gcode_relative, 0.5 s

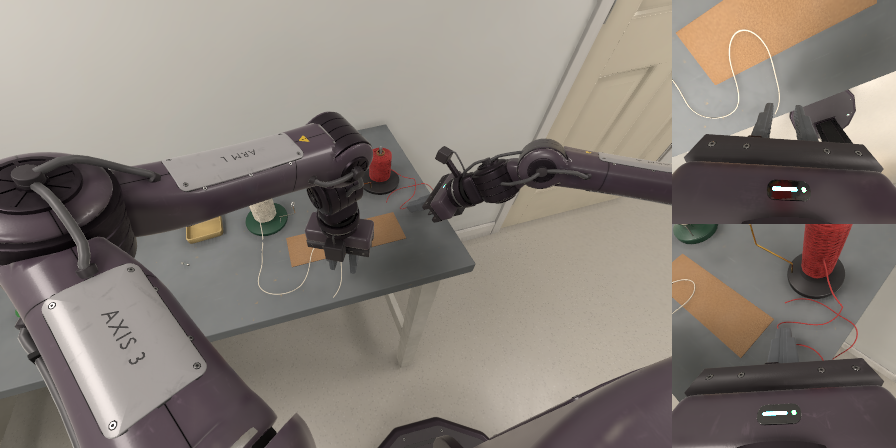R 605 -57 851, 51 49 -71, 69 -72 0, 0. L 466 145 889, 0 0 -100, -46 -89 1, 30. Base. Camera 123 195 1425, 64 -8 -76, -21 -97 -7

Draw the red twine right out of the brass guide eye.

T1 G91 G1 X0.0 Y0.0 Z0.0 A0.0 B0.0 C0.0 S1.0
